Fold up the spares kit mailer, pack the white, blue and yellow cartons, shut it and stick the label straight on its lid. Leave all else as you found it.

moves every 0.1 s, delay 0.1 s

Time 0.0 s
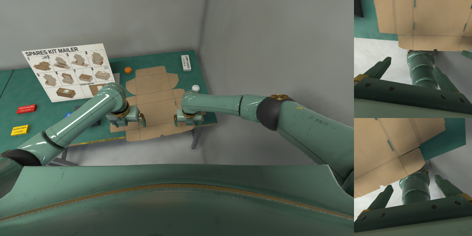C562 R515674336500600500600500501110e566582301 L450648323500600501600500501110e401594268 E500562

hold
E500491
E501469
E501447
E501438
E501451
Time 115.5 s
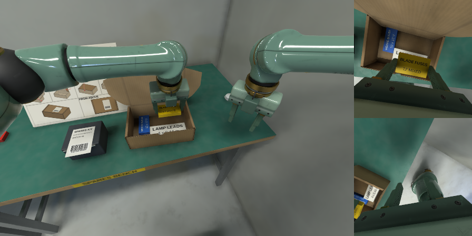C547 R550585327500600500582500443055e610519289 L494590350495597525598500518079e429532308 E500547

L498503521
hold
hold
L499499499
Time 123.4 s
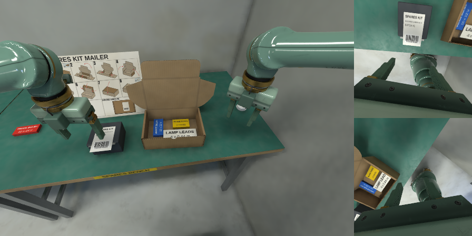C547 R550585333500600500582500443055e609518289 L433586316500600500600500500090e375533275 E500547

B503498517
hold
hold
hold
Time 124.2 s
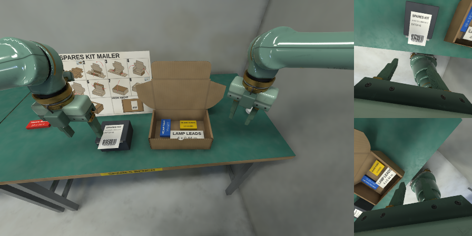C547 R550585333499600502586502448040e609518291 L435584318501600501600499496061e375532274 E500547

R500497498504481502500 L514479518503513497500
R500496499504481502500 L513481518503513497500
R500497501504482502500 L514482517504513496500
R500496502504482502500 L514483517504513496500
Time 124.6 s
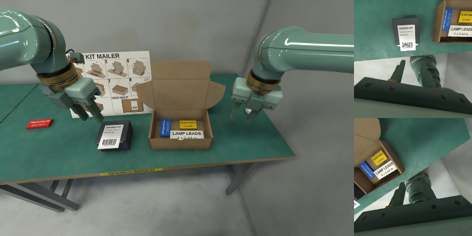C547 R550583332495600507596506474040e612521289 L441576326507600505597495476040e379530279 E500547

R499496502504482502500 L514482518504513497500
R500496503504482503500 L513484518503513497500
R500497505504482503500 L514485517503513497500
R500497506504482502500 L514485517504513497500
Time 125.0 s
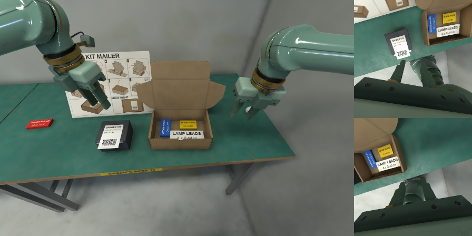C547 R550582334489599511599511500040e615524287 L446569334513599508590492458040e383529284 E500547

R500496507504482502500 L513485518504513496500
R500496508504482502500 L513487518504513496500
R499497510504482502500 L514488517504513497500
R499497510504482502500 L514489517504513497500
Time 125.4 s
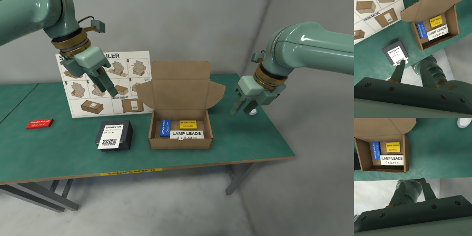C547 R550580337483598513595513527040e617527286 L452563341519598510580490441040e388529289 E500547

R500496511504482502500 L514489517503513496500
R500496512504481502500 L514490517503513496500
R499496514504481503500 L514490517504512497500
R499497515504482503500 L513491517504512497500
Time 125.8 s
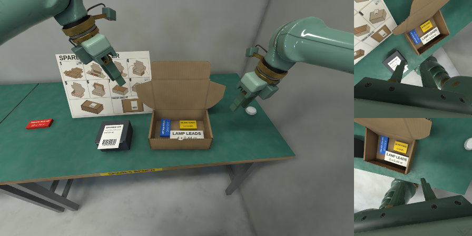C547 R550579342477596513584513553040e616529287 L458559349526596509567489426040e394529294 E500547

R500497515504482502500 L513492518504513496500
R500496516505482502500 L514493518504513496500
R500496518505482502500 L514494517504513497500
R500497519504482502500 L514494517504513497500
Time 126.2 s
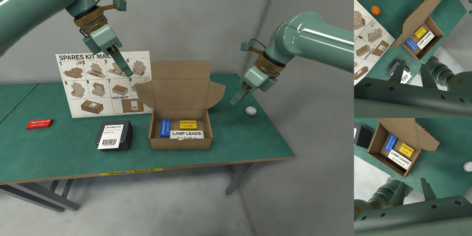C547 R550578349470595512567512574040e615532289 L464555356532594509551490415040e401530299 E500547

R499496520504482502500 L513494517504513497500
R499497521504482502500 L513495517504512496500
R500496523505482502500 L514496517504512496500
R500496523505482503500 L514497518504513497500
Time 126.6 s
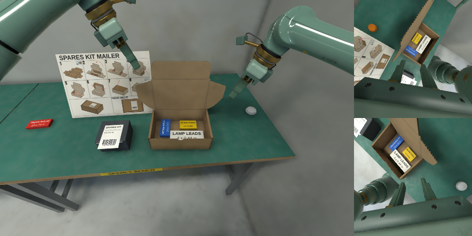C547 R550576358465593508544509589040e610535293 L469553363538592506534493406040e410531304 E500547

R500496524505482502500 L514497518504513497500
R500497525504482502500 L514498517504513497500
R499497527504482502500 L513499517504513496500
R499497528505482502500 L513499518504512496500
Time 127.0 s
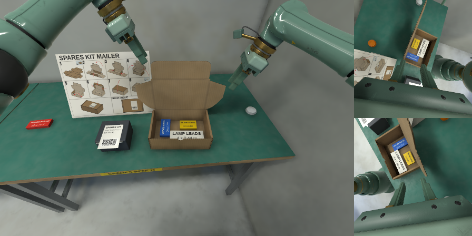C547 R550575368460592503519505598040e600537300 L475553371543590503514496401040e422530307 E500547

R499496526505483502500 L513499516504511497500
R499497516503490501500 L509499509503507499500
hold
R500499500501500499500 L500499500501500500500
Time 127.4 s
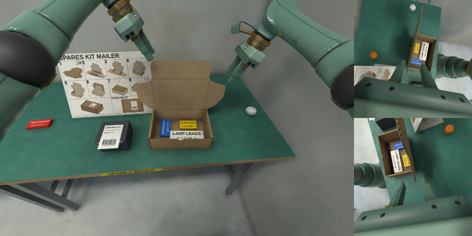C547 R549574377457590499499501600040e584535306 L480553376547588500501499400040e436526309 E500547

hold
hold
R495510500 L504508500
R489520499 L508516499
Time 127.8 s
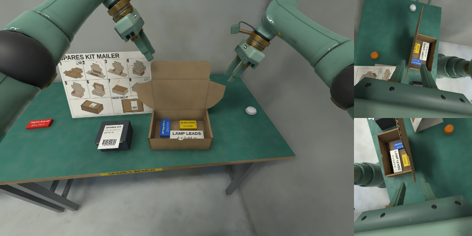C547 R549574377458591500499500600040e584535307 L480553376547588500501500400040e436526309 E500547

R487526499 L509520499
R488524500 L509518500
R489524499 L510517499
R489521499 L509516499
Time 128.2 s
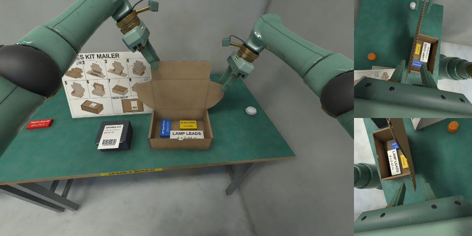C547 R544585377458591500499500600040e583541307 L484561376547588500501500400040e436531310 E500547

R493514499 L506510499
hold
hold
R500498499500500500468 L500499499500500500469
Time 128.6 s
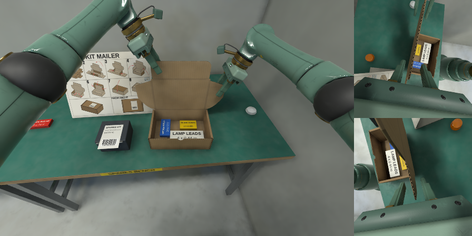C547 R542590377458591500499500600040e582544307 L486565376547588500501500400040e436534310 E500547

hold
hold
hold
hold
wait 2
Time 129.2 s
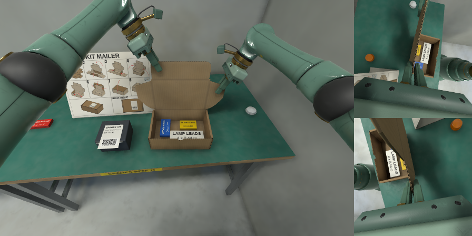C547 R542590377458591500499500600006e582544307 L486565376547588500501500400008e436534310 E500547

hold
R500500499500500500494 L500499499500500500492
hold
hold
hold
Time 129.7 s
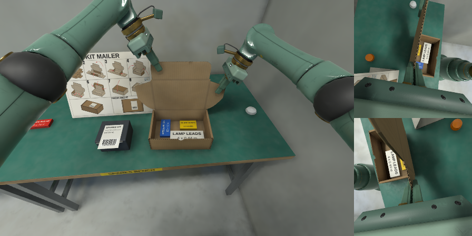C547 R542590377458591500499500600002e582544307 L486565376547588500501500400002e436534310 E500547

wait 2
R500499500500500500500 L500501497508500500500
L500501494515500500500
R499499499 L498503491519500500500
L499503491519501500500
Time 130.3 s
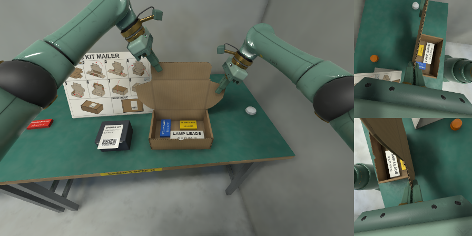C547 R542590377458591500499500600002e582544307 L486565376546588510501511401002e427539309 E500547

L500503492519501500500
L499504492519501500500
L499505493520500500500
L499506493520500500500
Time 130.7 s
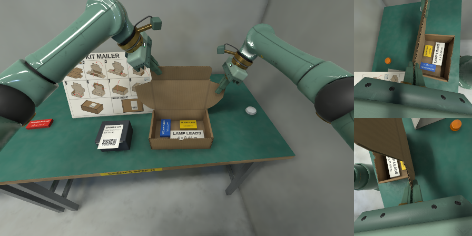C547 R542590377458591501499499600002e582544307 L486566372546582534501538408002e413548305 E500547

L499507494520501500500
L499507494519501500500
L499507494519501500500
L499508494519501500500
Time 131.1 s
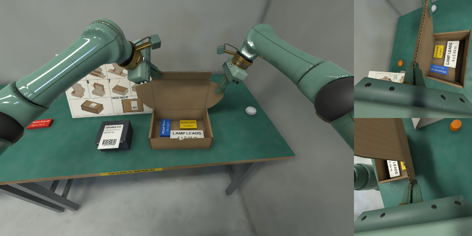C547 R542590377458591501499499600002e582544307 L486567370546568557501564423002e405557299 E500547

L499508495519501500500
L499509496518500500500
L499509497518500501500
L499509497518500501500
